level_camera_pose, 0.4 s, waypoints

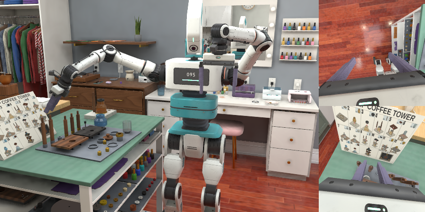R -611 443 1620, -56 82 12, 20 0 98, 40. L 252 278 1303, 0 100 0, -95 0 31, 128. Base. Camera 654, 0 25 97, 100 0 0
R347611655444582512520500598040 L563570576500600500405500531128 B500500500

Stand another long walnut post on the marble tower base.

R348633655445582512521500598040
